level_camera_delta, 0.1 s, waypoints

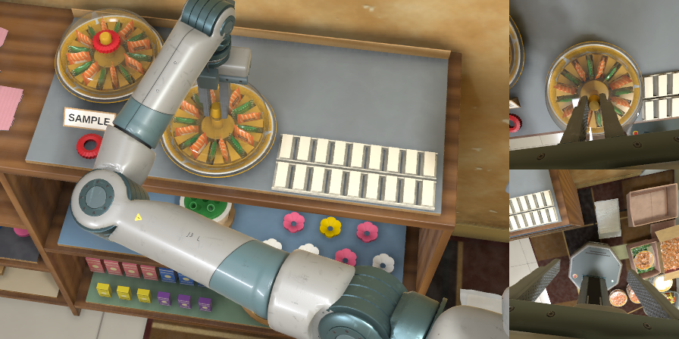R 427 1068 575, 0 100 0, 88 0 -47, 128. L -87 1290 898, 0 100 0, 99 0 -15, 22. Base. Camera 2213, -1 86 51, 100 1 0

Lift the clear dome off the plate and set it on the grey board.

R501500500500500500500 L499495500500500500495 B500500500
